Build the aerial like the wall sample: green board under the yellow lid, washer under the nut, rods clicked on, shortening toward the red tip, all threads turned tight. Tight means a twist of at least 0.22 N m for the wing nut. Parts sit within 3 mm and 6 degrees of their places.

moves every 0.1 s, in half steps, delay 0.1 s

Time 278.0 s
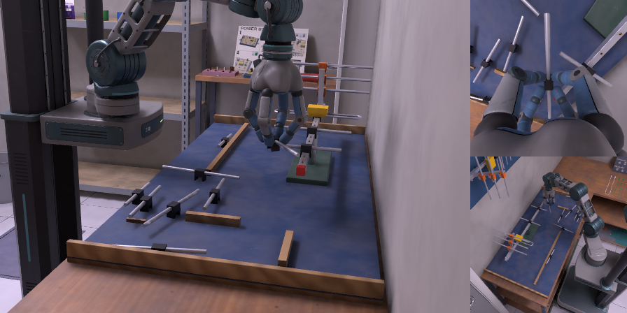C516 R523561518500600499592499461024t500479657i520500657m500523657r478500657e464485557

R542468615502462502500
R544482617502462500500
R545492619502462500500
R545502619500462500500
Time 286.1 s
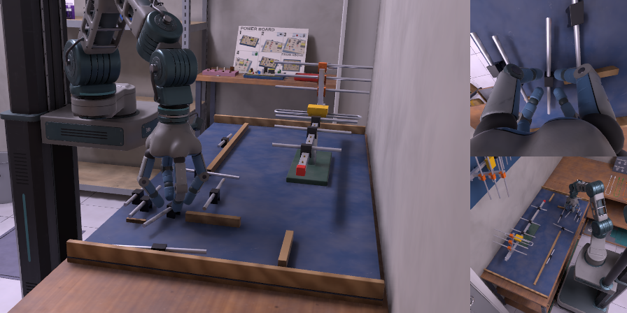C516 R472591496500600500534500406037t500472658i528500657m500528658r472500658e438485545

hold
hold
hold
Rt500506500i495500500m500494500r506500500
hold
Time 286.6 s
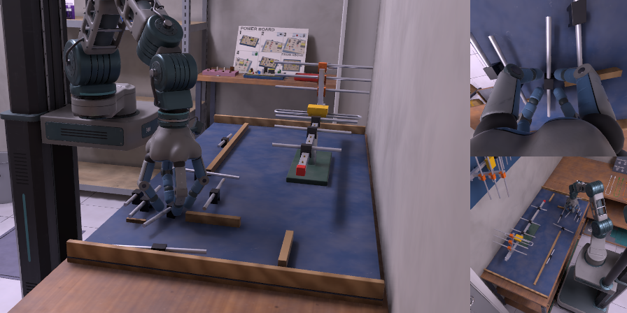C516 R472593496500600500534500406035t500473658i527500657m500527658r473500658e438485544

Rt500506500i495500500m500494500r506500500
Rt500506500i495500500m500494500r506500500
Rt500501499i498500500m500499499r501500499
Rt500504498i495500498m500494497r506500497
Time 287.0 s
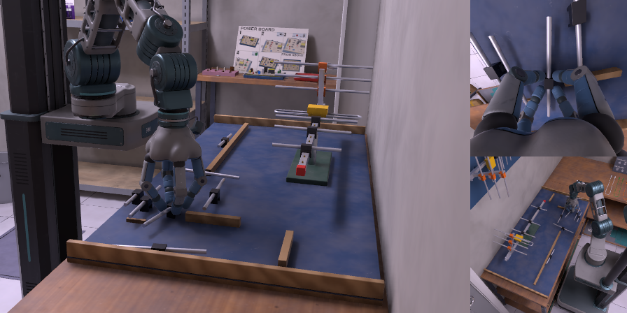C516 R472593496500600500534500406026t500478659i523500658m500523659r478500659e438485544

Rt500507496i491500495m500489494r510500494
Rt500509496i487500494m500486494r514500494
Ri488500494r513500494
Rm500487494
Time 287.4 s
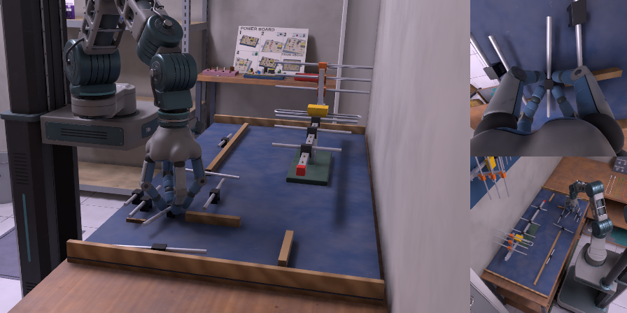C516 R472593496500600500534500406024t500479657i522500657m500522657r479500657e438485544

hold
hold
R500490502
R503480505500496500500
R515470517500488500500
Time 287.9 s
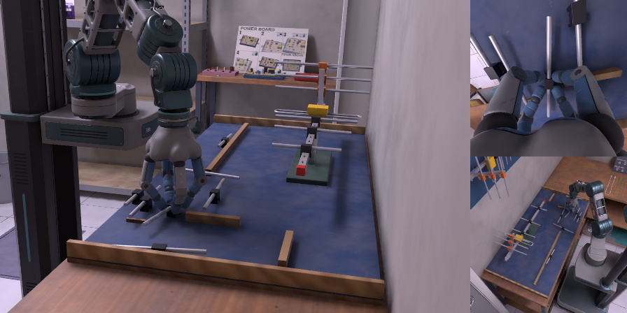C516 R472591496500600500534500406024t500479657i522500657m500522657r479500657e438484545

R528462534500478500500
R544454554500468500500
R558450569500458500500
R566450578502454500500
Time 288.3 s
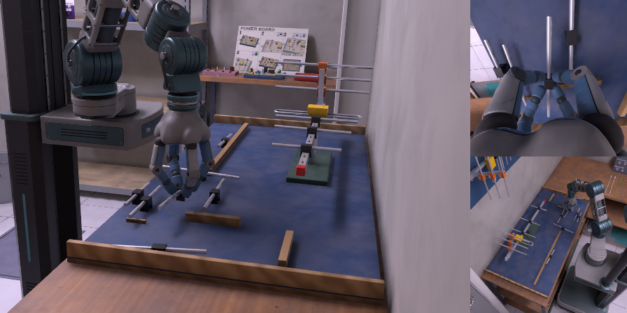C516 R479583505500600499551499414024t500479657i522500657m500522657r479500657e439479553

R567452581502454500500
R569452581500454500500
R571452582500454500500
R573454582502456502500e520494531
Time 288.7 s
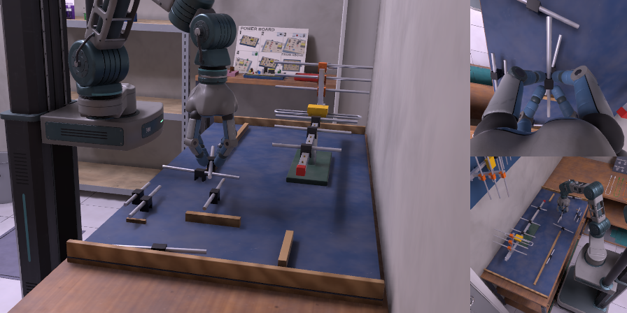C516 R494572522501600499577499436024t500479657i522500657m500522657r479500657e442475563

R574454580502458502500
R574456580502458500500
R577460583500458498500
R579466583500458500500
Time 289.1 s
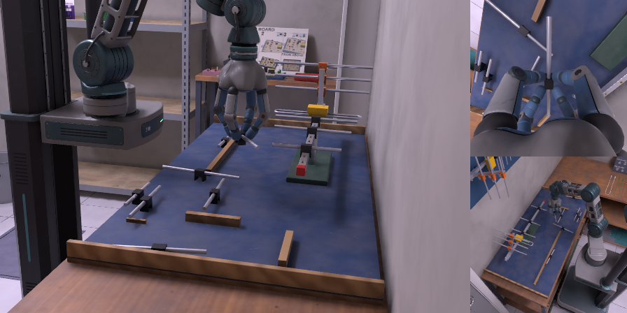C516 R510563539500600500593500464024t500479657i522500657m500522657r479500657e448475569

R577470583500456500500
R579478585500454500500
R581486586500454500500
R581494584502454500500
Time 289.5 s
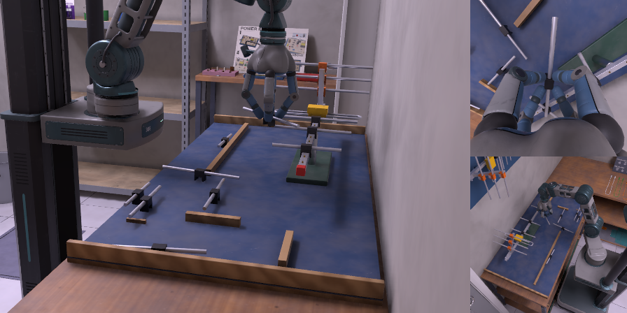C516 R526557558500600499600500496023t500480657i522500657m500522657r479500657e460476576

R581502584502454500500
R580512581500452500500
R578518579500452498500
R569522571500456498500
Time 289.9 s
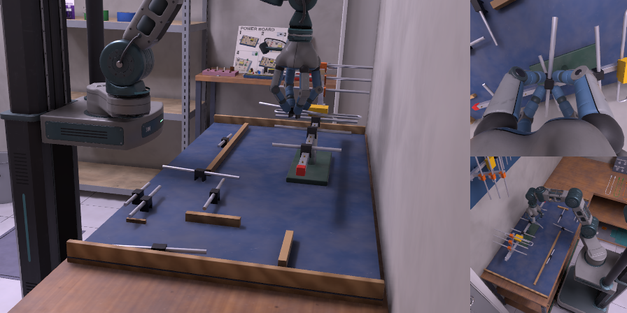C516 R544558575499600500595501531023t500480657i522500657m500522657r479500657e475481583

R556522558500464498500e550528526
R539520540500476498500e535524517
R522516523500486498500e520514510
R508508510498494500500t500506497i487501494m500487494r512501495e507506507
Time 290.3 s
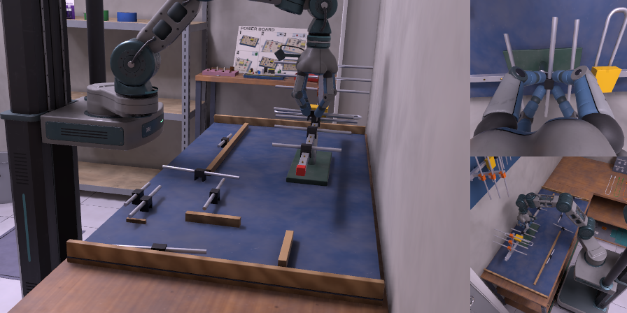C516 R554563586500600500585500553023t500480657i522500657m500522657r479500657e484486587

R502502502
R500500500500500498500
hold
hold
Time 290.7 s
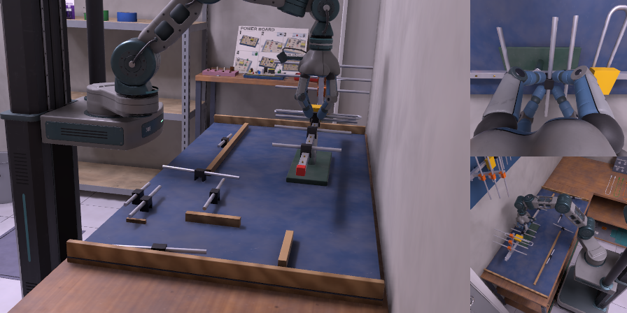C516 R555563587500600500584500554023t500480657i522500657m500522657r479500657e484486587

R500500500500498500500
R500504500500492500500i487501494r512501495
R500510498500486502500i487501494r512501495
R500512498i487501494r512501495
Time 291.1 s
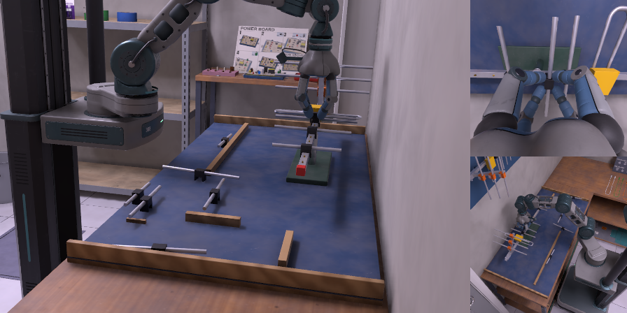C516 R555564587500600500582500557023t500480657i522500657m500522657r479500657e484486587

R502512500500496500500t500506498i487501494r512501494
R500510500i487502494r512502494
R498510500i487502494r512502495
R498512500i487502494r512502495
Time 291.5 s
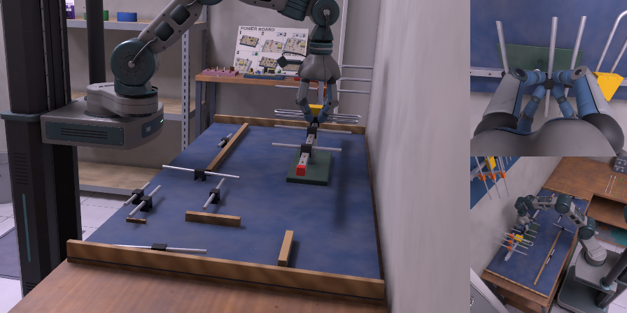C516 R555566587500600500580500560023t500480657i522500657m500522657r479500657e484487587

R500512500i487502494r512502495
R500512500i487502494r513502494
R500512500i487502494r512502494
R500516500i487502494r512502494
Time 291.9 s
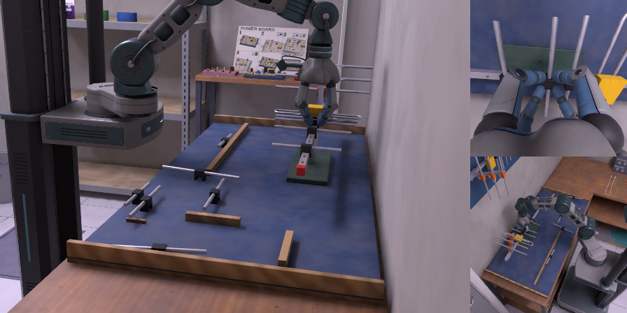C516 R555568587500600500580500560023t500480657i522500657m500522657r479500657e485487587

R500520500i487502494r512502495
R500524500i487502494r512502495
R500524500i488502494r512502495
Rt500507497i489500495
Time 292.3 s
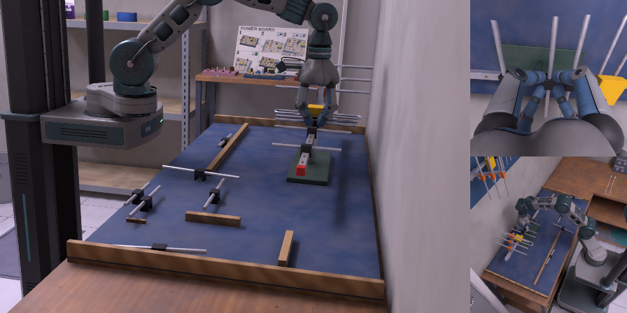C516 R555569587501600500580499560022t500480657i522500657m500521657r479500657e485487587

hold
hold
R500510500t500504498i494500497m500493497r507500497
R500502500t500501500i499500500m500499500r501500500
R500500500t500498500i502500500m500502500r498500500
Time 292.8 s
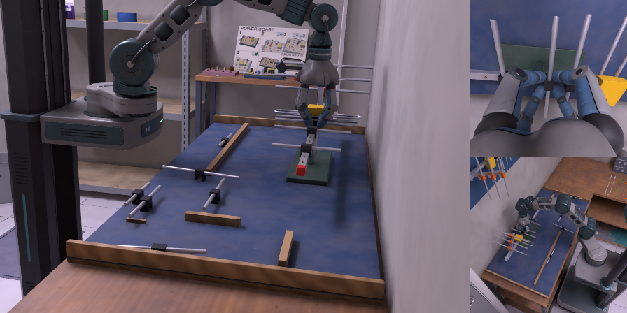C516 R555569587500600500580500560023t500480657i523500656m500522657r478500657e485487587

Rt500496500i504500500m500504500r496500500
Rt500489500i509500500m500509500r491500500
Rt500489500i509500500m500510500r491500500
Rt500493500i504500500m500506500r494500500
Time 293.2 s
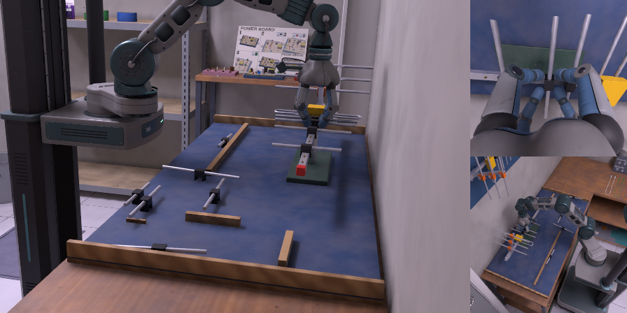C516 R555569587500600500580500560037t500472657i529500657m500528657r472500657e485488587

R500498500t500498500
R500486500i500500501
R496474497t500504500i497500501m500496500r504500500
R483466493
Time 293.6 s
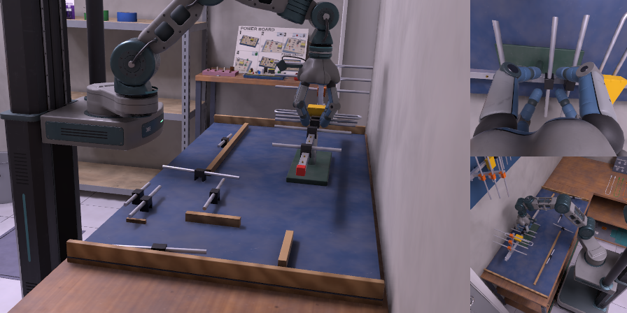C516 R555567587500600500580500560045t500468657i532500657m500532657r468500657e485487587

R462464486500502500500t500502499i496500499m500496499r504500499
R430468474500504500500t500501500i498500500m500499500r501500500
R401476464500506500500t500502500i495500499m500497499r504500499
R384488456502508500500t500505498i491500497m500492497r508500497
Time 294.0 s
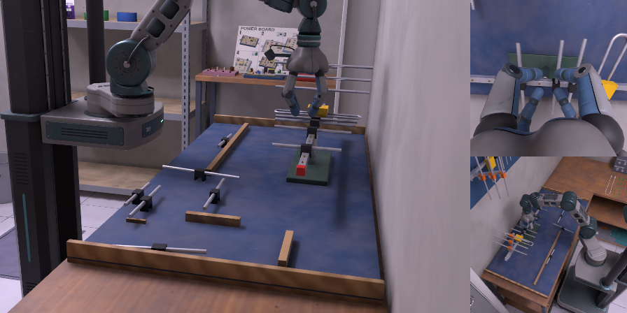C516 R541560581501600499582500558037t500472657i527500657m500528657r473500657e470479584

R379500453502508502500t500499500i501500500m500501500r499500500
R380518449500508502500t500499501m500502501r497500501
R384534446500508502500m500504502
R393552444502510502500i502500501r498500501
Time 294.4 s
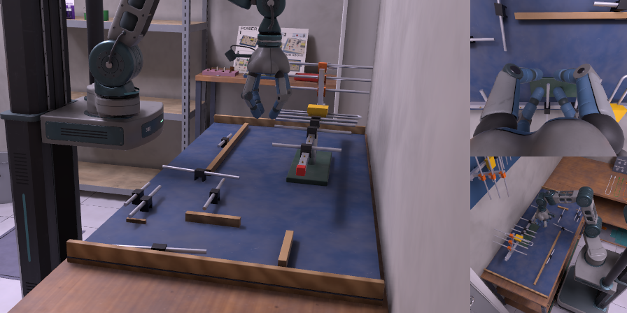C516 R516563571501600499585500553036t500472657i527500657m500527657r473500657e448473579

R401564443502510502500
R404568442500510502500
R404564442500510500500e451504478
R411556447500510500500e457506479
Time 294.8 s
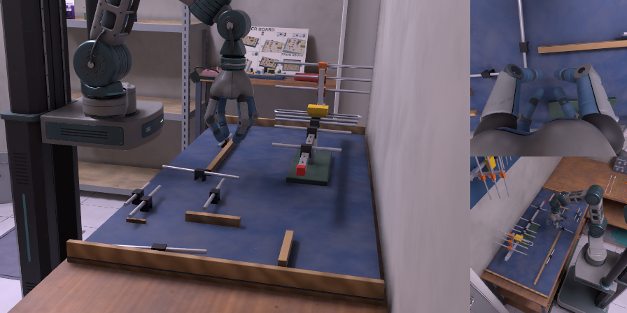C516 R495577559500600500589500546037t500472657i528500657m500528657r472500657e437472574

R422548454500508500500
R447536469
R469524482500502502500
R487512491500502502500
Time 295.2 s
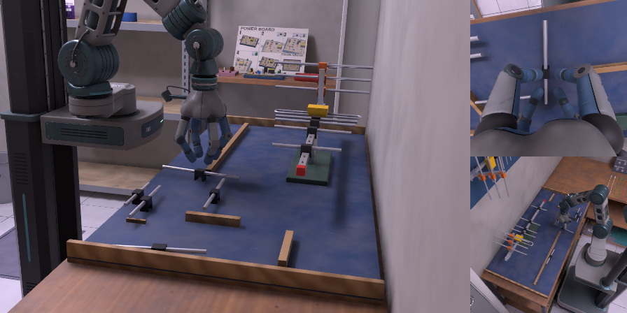C516 R483586551500600500590500543037t500472657i528500657m500528657r472500657e432473571

R496504497
hold
hold
R502508500
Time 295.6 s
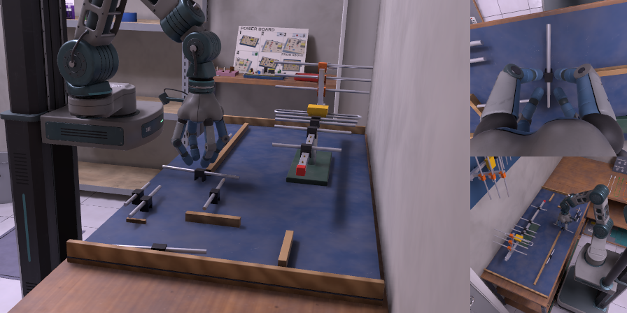C516 R482586551500600500591500542037t500472657i528500657m500528657r472500657e432473571

R502518500
R500526500
R500528500
R500522500
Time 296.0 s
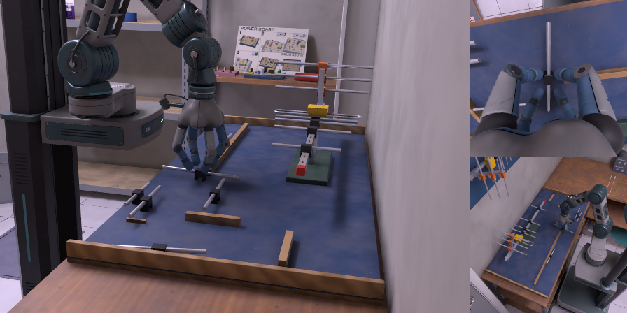C516 R482591551499600500591500542037t500472657i528500657m500528657r472500657e436474570

R500514500
R500508500
hold
hold
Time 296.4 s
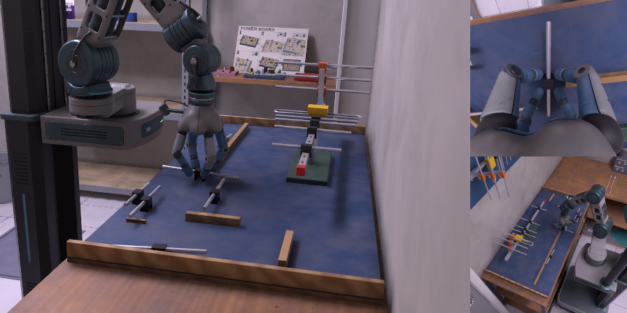C516 R482593551500600500591500542037t500472657i528500657m500528657r472500657e437475569

Rt500505500i495500500m500496500r504500500
hold
Rt500505500i495500500m500495500r504500500
Rt500505500i495500500m500496500r504500500
Rt500505500i495500500m500495500r504500500
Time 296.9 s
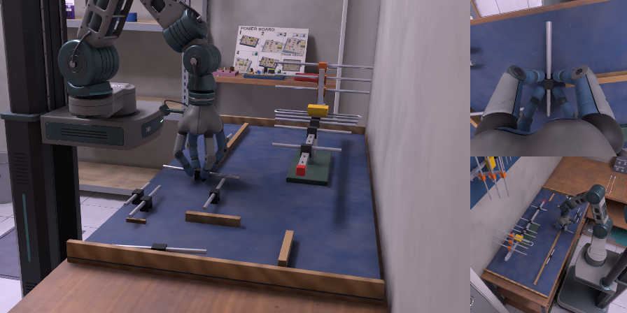C516 R482593551500600500591500542028t500477657i524500657m500524657r476500657e437475569

Rt500501500i499500500m500499500r500500501
Rt500503498i494500497m500495497r504500498
Rt500507496i490500495m500490495r509500495
Rt500509496i487500494m500487494r512500494
hold
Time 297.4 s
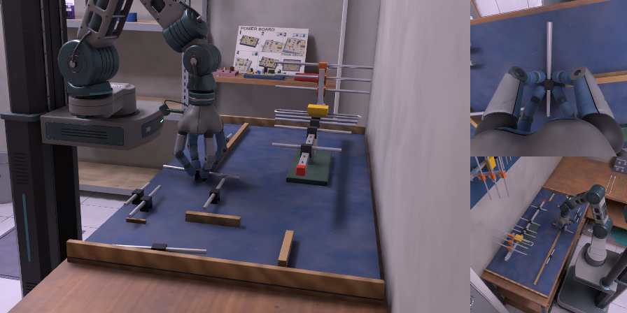C516 R482593551500600500591500542024t500479657i521500657m500522657r478500657e437475569

hold
R502490500
R506480501
R521466506
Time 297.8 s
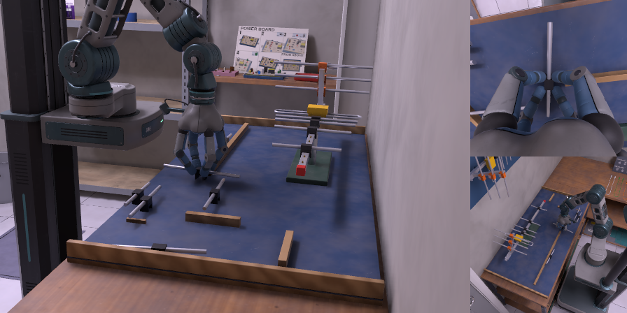C516 R483591551500600500591500542024t500479657i521500657m500522657r478500657e436474570

R538454512500498500500
R564440517500496500500
R581432522500496500500
R592428529500496500500
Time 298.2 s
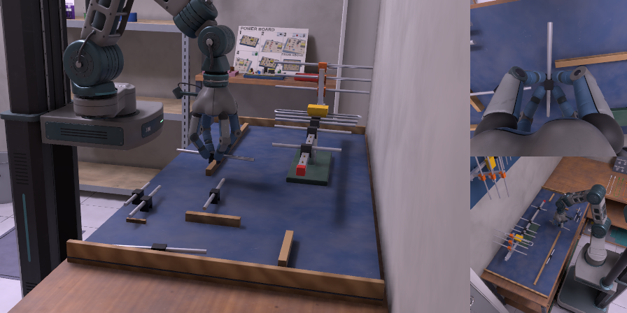C516 R493581554500600500590500544024t500479657i521500657m500522657r478500657e437473572

R596428531500496500500
R599430534500496500500
R603434537500496500500
R606444542500494500500
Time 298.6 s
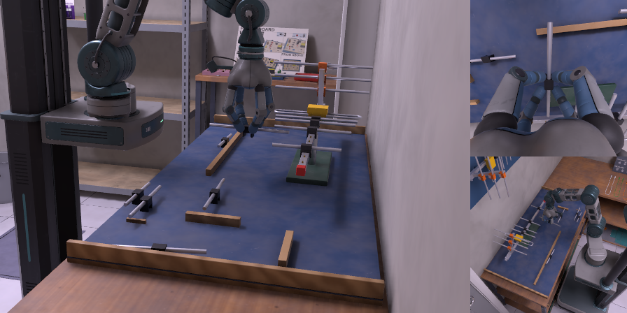C516 R516564562500600500588500547024t500479657i521500657m500522657r478500657e450474575

R607456546500494500500
R611476547500492500500e591532516
R613496547500492500500
R602516543500492498500
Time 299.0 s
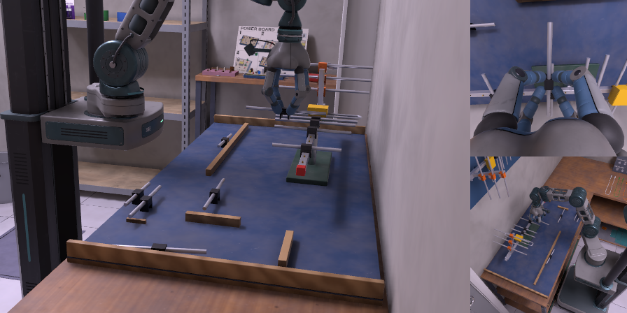C516 R539557571499600500586500551024t500479657i521500657m500522657r478500657e469480579

R585528535498494498500
R555528523498496498500
R531524510
R512514502500498498500
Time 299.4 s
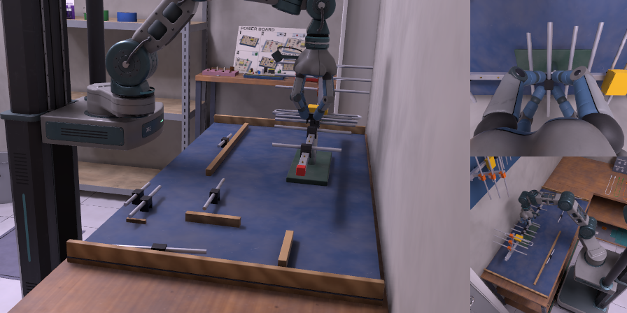C516 R552563577500600500584500554024t500480657i521500657m500522657r478500657e481486582

R504504501
hold
hold
R500504500
R500506500
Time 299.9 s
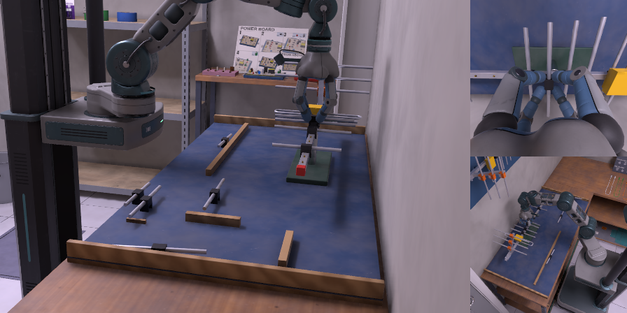C516 R553563577500600500584500555024t500479657i521500657m500522657r478500657e481486582

R500510500
R500512500
R498512500
R498510500
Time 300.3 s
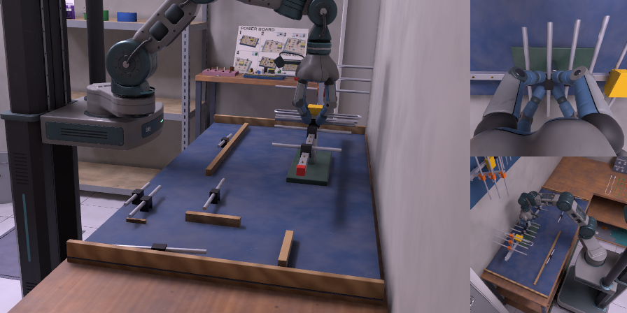C516 R553565577500600500584500555024t500479657i521500657m500522657r478500657e482486582

R500510500
R500512500
R500512500
R500510500
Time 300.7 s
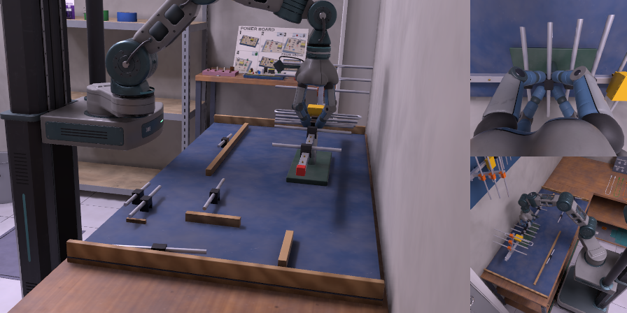C516 R553568577500600500584500555024t500480657i521500657m500522657r478500657e482487582

R500512500
R500516500
R500520500
R500524500
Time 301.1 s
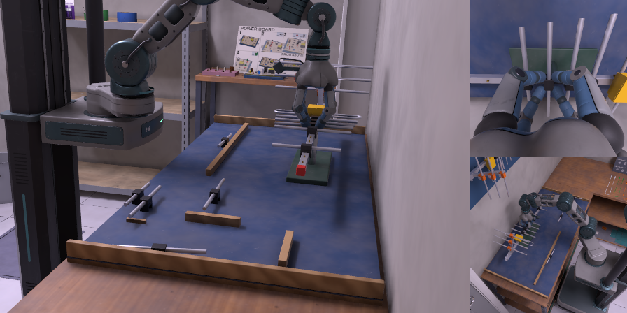C516 R553569577501600500584499555024t500480657i521500657m500522657r478500657e482487582

R500524500
hold
hold
Ri490500495m500489495r510500496
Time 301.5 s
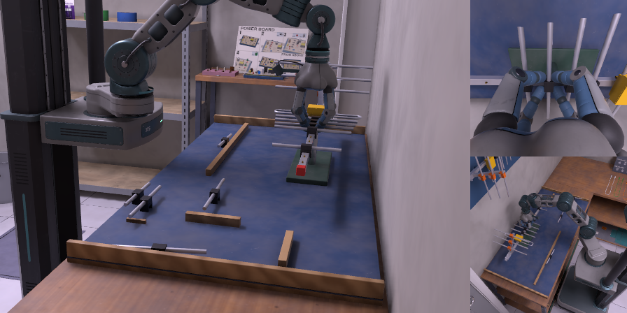C516 R552570577501600500584499555023t500480657i520500657m500522657r478500656e482487582

R502508500t500503499i495500498m500495498r505500498
R502502500t500499500i501500500m500501500r499500500
R502500500t500497500i503500500m500502500r498500500
Rt500496500i504500500m500504500r496500500
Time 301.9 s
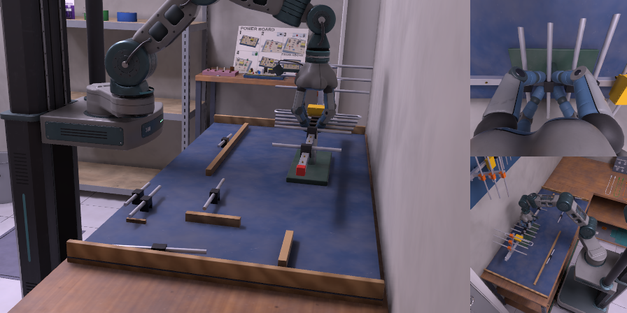C516 R552570577501600500584500555025t500479657i521500657m500523657r477500657e482487582

Rt500490500i510500500m500509500r491500500
R500500500t500491500r490500500
Rm500505500r495500500
R500498500t500499500i501500500m500500501r500500501
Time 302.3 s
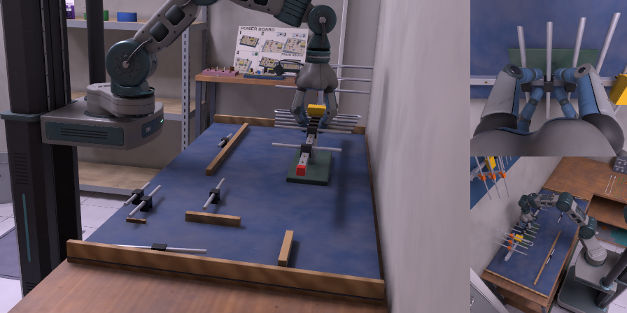C516 R553570577500600500584500555041t500470657i529500657m500531657r469500657e482487582

R500486500t500504499i494500499m500494499r506500499
R498472498t500504500i497500500m500496500r503500500
R488462489500508500500t500501500m500497499r502500499
R472458476500518500500t500503499i495500498m500493498r506500498
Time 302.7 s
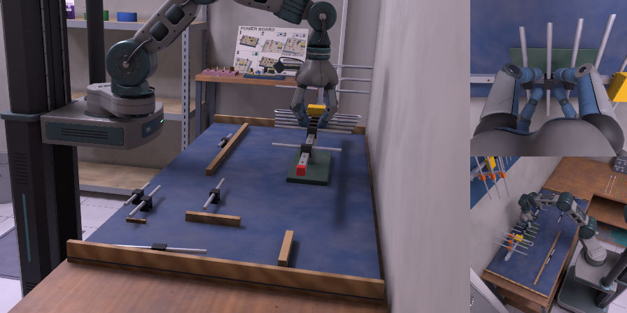C516 R552566576501600500584500554037t500472657i528500657m500528657r471500657e481485582

R448462455500534500500t500501500i499500500m500499500r501500500
R429472439500548502500t500503499i496500499m500496499r504500499
R414486430500556502500t500498501i503500501m500503501r497500501
R411498427502558500500t500501500i498500500m500498500r502500500
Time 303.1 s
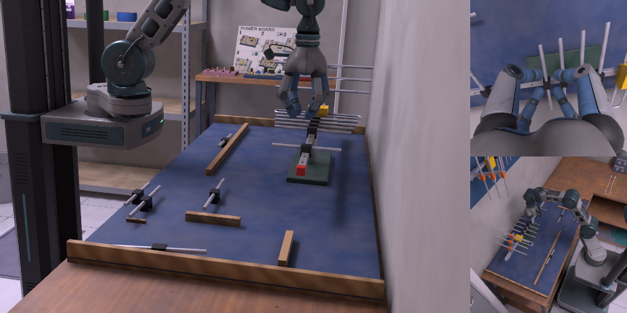C516 R540559566500600500596500529032t500474656i525500656m500525656r474500656e468479577

R406512428502558500500t500498501i503500501m500503501r498500501e423484466
R406524430500558500500t500499501i502500501r499500501
R408536431500556502500m500503501
R414544430500556502500
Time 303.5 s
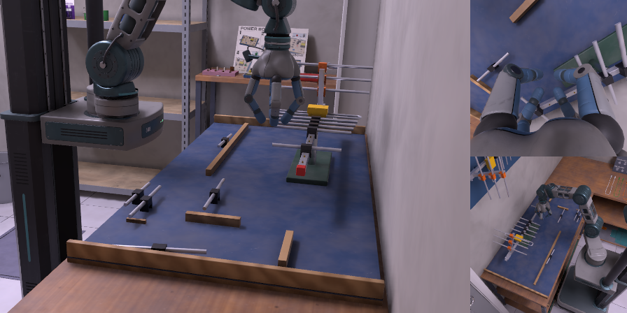C516 R520562551501600500599499486036t500472657i527500657m500527657r473500657e453476571

R421550425500556500500
R428554420500558500500
R435554418502558500500
R441556417500556500500
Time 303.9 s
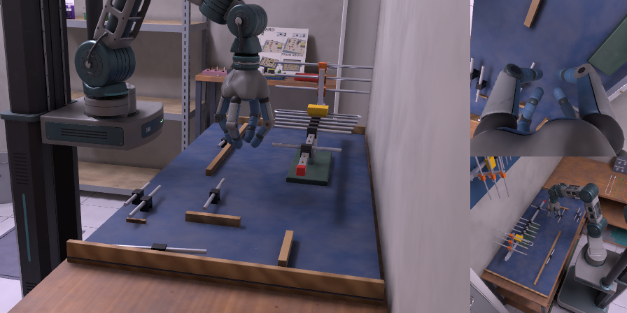C516 R506572537500600500587499451037t500472658i528500657m500528657r472500657e447476566

R449552420500552500500
R457546430500546500500
R471536451498532500500
R483524472498518500500
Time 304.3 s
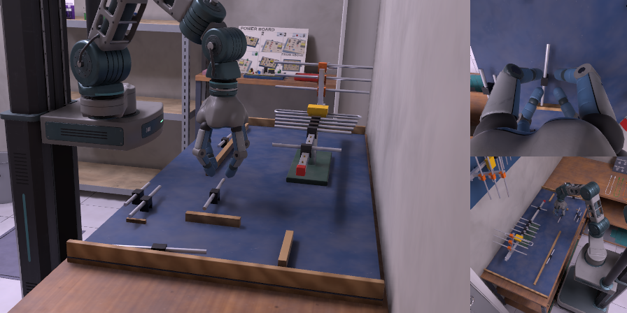C516 R494583520500600501562501421037t500472658i528500657m500528657r472500657e446479557

R494512489
hold
R500500500
hold
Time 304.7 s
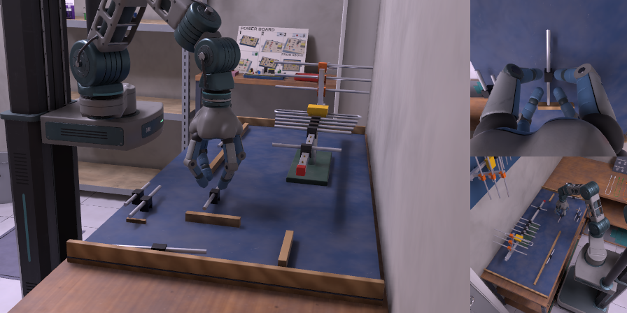C516 R492587516500600500555500417037t500472658i528500657m500528657r472500657e447481555

hold
hold
R502506502
R501516504
R501524504e504512491
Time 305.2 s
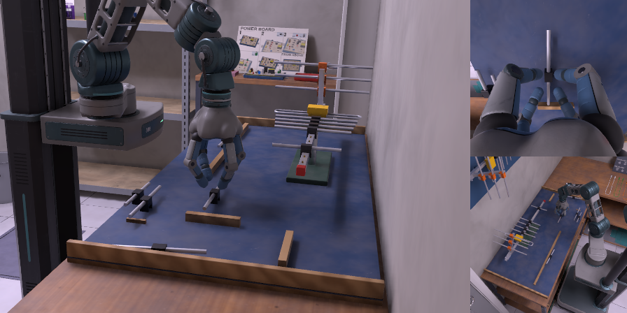C516 R492587516500600500555500417037t500472658i528500657m500528657r472500657e447481555

R500528500
R498522498500502500500
R500514500
R502506502
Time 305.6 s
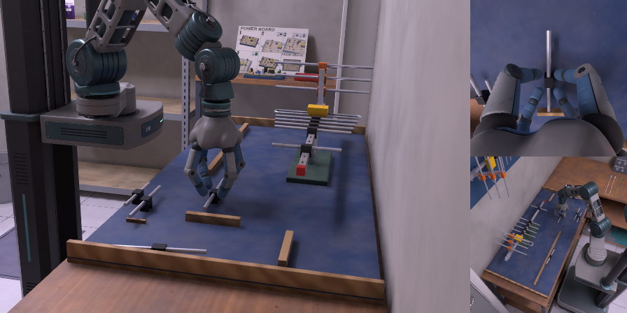C516 R492592517500600500555500416037t500472658i528500657m500528657r472500657e448483553

hold
R500500500
Rt500506500i496500500m500495500r504500500
hold
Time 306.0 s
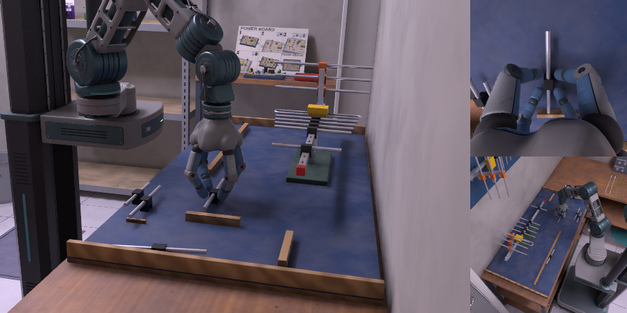C516 R492593517500600500555500416037t500472658i528500657m500528657r472500657e448483553

Rt500506500i496500500m500495500r504500500
Rt500506500i496500500m500495500r504500500
Rt500501500i496500501m500499500r504500501
Rt500500499i496500500m500500499r499500500
